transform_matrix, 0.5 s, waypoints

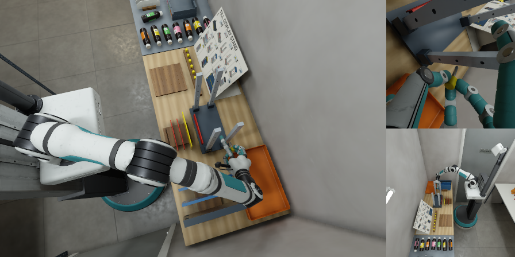R 676 -144 166, 16 76 -63, 96 1 27, 9, tips 0 -12 146, 89 -29 145, 8 11 146, -8 10 146, -98 -32 142. Base. Camera 423 -254 1026, 11 29 -95, 96 -27 3
matrix: -0.214 0.963 0.164 0.676 0.647 0.014 0.762 -0.144 0.731 0.270 -0.626 0.166; gripper: 0.009; thumb: 0.000 -0.012 0.146; index: 0.089 -0.029 0.145; middle: 0.008 0.011 0.146; ring: -0.008 0.010 0.146; little: -0.098 -0.032 0.142
base: 0.000 0.000 0.000

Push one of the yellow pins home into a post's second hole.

matrix: -0.206 0.965 0.164 0.672 0.645 0.008 0.764 -0.142 0.736 0.263 -0.624 0.160; gripper: 0.008; thumb: 0.000 0.014 0.127; middle: -0.005 -0.008 0.131; ring: 0.006 -0.011 0.129; little: -0.100 -0.032 0.139
